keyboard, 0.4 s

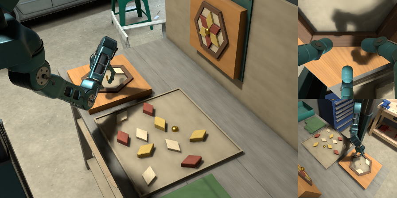R -280 1009 1419, 0 100 1, 82 1 -57, 47, tips 0 -32 152, 27 16 153, -27 16 152. Base. Camera 1098, -4 62 78, 100 6 0

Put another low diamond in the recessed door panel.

> d61 r1 s71 e21 z14
